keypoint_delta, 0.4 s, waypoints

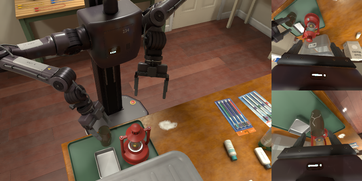R -134 802 530, 46 87 -19, 39 0 92, 78. L 61 630 582, -7 85 -52, 99 0 -13, 100. Base. Camera 915, 1 72 69, 100 -1 0

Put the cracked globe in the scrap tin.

R500538502 L500500499499501501499501501 B500500500
